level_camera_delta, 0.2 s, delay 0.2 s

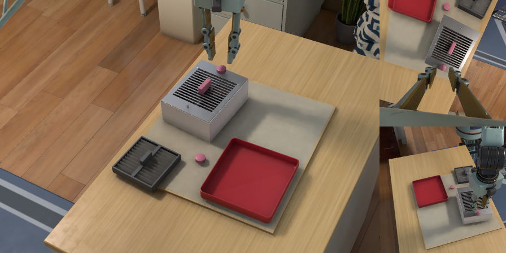R 38 1037 1258, 0 100 0, -95 0 31, 42. Camera 2001, -3 73 69, 100 5 0

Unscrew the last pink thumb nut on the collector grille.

R500519500500472500500
